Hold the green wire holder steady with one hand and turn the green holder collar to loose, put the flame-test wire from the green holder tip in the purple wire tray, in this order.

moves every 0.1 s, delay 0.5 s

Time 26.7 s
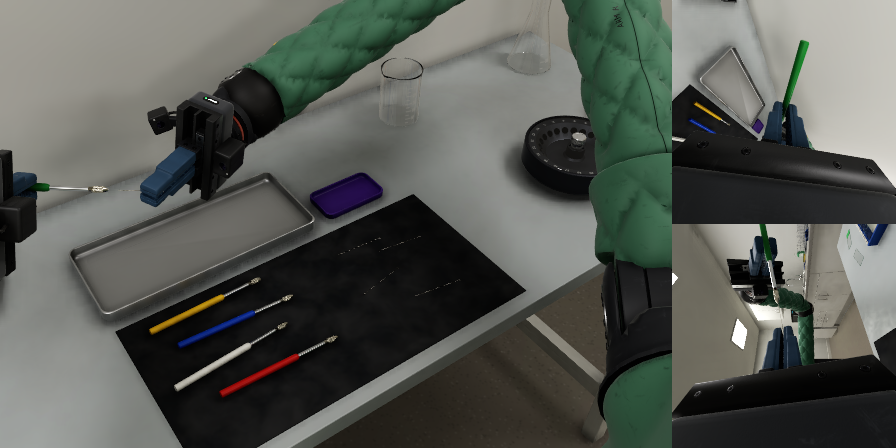C542 R453622393461491408483599498002e584582490 L424617391500544590509410544007e433641225

R507499500
R507500500
R506500500
R505499500
hold
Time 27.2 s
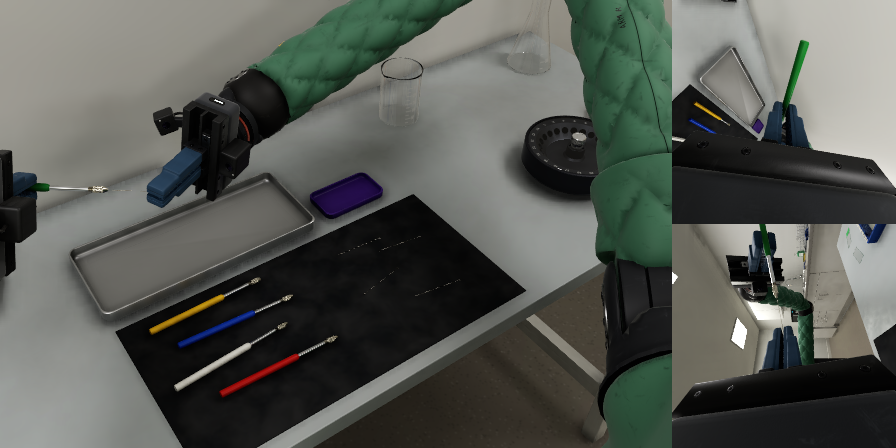C542 R455623393461491408483599498002e586583491 L424617391500544590509410544007e433641225

R503498499
hold
hold
hold
R501499498500500500495
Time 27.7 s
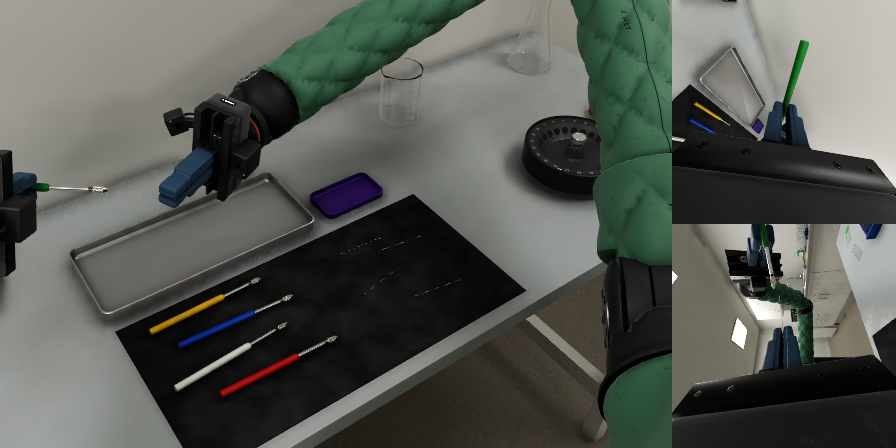C542 R458623394461491408483599498002e589584491 L424617391500544590509410544007e433641225

hold
hold
hold
hold
hold
R507503506505498501500e499488495
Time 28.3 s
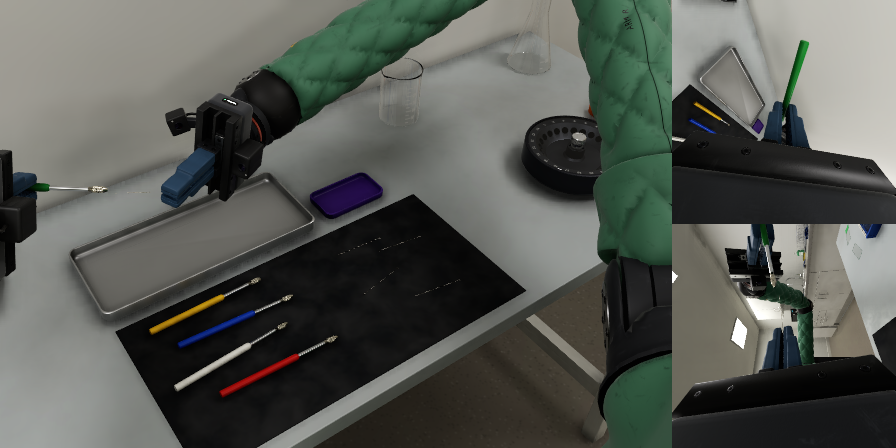C542 R458623393461491408483599498000e589584491 L424617391500544590509410544007e433641225

R514509515510497502500e506481491 L503500498499500500500
R520512521514496503500e511474487 L510507496496498498500
R523515525517496503500 L519514494492496496500
R524517527519495503500 L527522492488494493500
R524518528520495503500e509467480 L532527491485493492500
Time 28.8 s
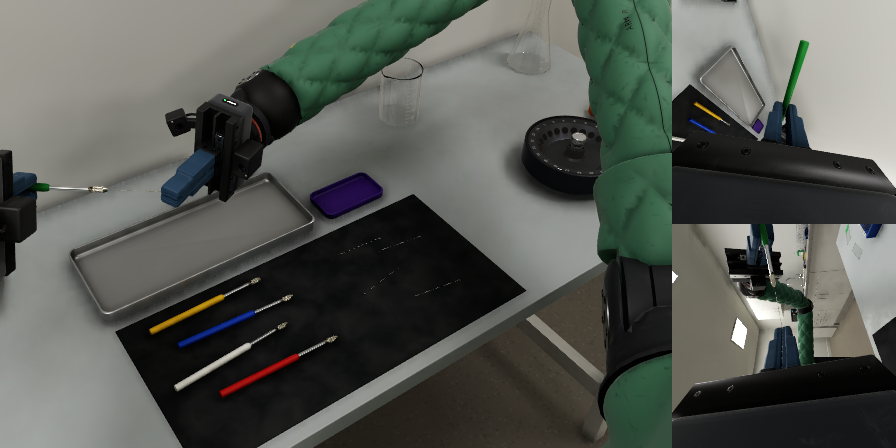C542 R459623394461492408483599498000e589585492 L424617391500544590509410544007e433641225

R524518529520495503500e507468478 L534529491484493491500
R524518529520495503500e506470479 L535529490483493491500
R524519530520495503500e504474480 L535529489483493491500
R524518530520494504500e503475480 L535528489484493492500
R524518530520494504500e502477480 L536528490484493492500
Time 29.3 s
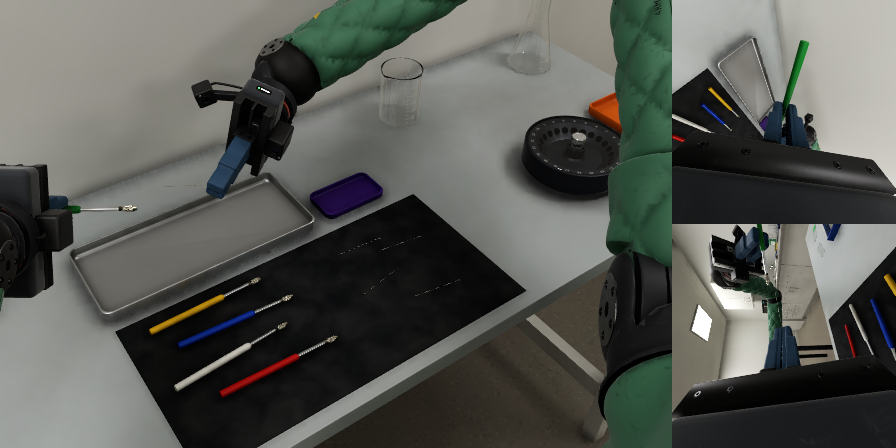C542 R469632407468516407477594524000e599572484 L433625388498555583499417555007e434637224

R524517530520495503500e502478481 L537528490483492491500
R524517530519495503500e504484486 L536527489484492491500
R524518531520495503500e510495493 L537528489484493491500
R523518531520495503500e513501497 L536527489484493491500
R523517531520495503500e515503499 L537527489483493491500
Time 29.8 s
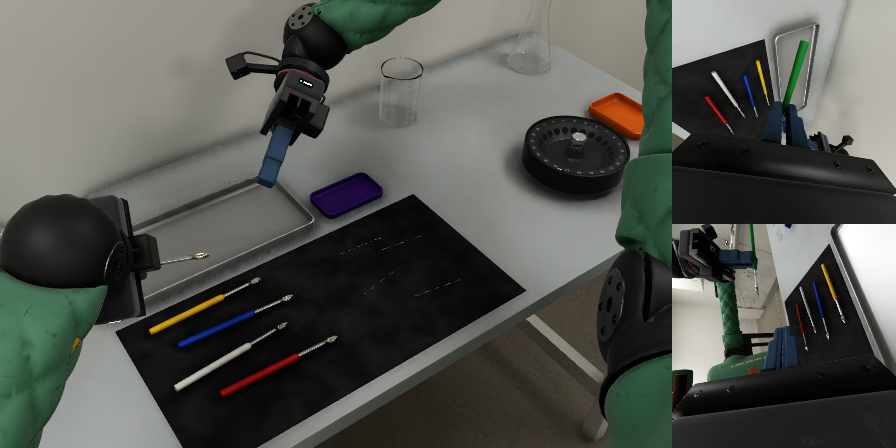C542 R481642423474546415467578553000e606556473 L451641384499577563478438575007e434628227

R523516531519495503500e514502498 L537526489484493491500
R523516531519495503500e515504498 L536526489484492492500
R523516532520495503500e515503497 L535527489485493492500
R522515531520495503500e516504499 L531528490486494492500
R520513528518495503500e511500497 L521528492491496495500
